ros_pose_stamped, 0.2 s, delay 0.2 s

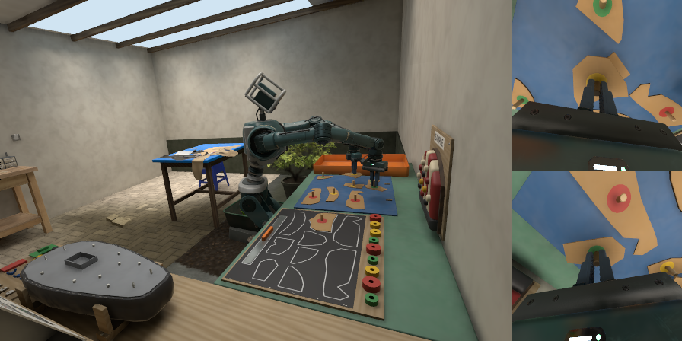R 604 -225 95, -1 0 -100, -75 66 1, 10. L 558 27 94, -1 0 -100, 13 -99 0, 10. Base. Camera 204 -1570 559, -15 96 -25, 99 13 -10
right_pose: {position: {x: 0.6037, y: -0.2250, z: 0.0953}, orientation: {x: 0.410, y: -0.912, z: -0.002, w: 0.002}}
right_gripper: {position: 0.0103}
left_pose: {position: {x: 0.5583, y: 0.0274, z: 0.0945}, orientation: {x: -0.998, y: -0.063, z: 0.004, w: 0.001}}
left_gripper: {position: 0.0105}
base: {forward: 0.0000, left: 0.0000, turn_left: 0.000}

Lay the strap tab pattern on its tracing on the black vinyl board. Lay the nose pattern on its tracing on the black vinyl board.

right_pose: {position: {x: 0.6035, y: -0.2250, z: 0.0953}, orientation: {x: 0.411, y: -0.912, z: -0.002, w: 0.002}}
right_gripper: {position: 0.0000}
left_pose: {position: {x: 0.5583, y: 0.0276, z: 0.0946}, orientation: {x: -0.998, y: -0.063, z: 0.004, w: 0.002}}
left_gripper: {position: 0.0000}
base: {forward: -0.0006, left: -0.0127, turn_left: -0.054}
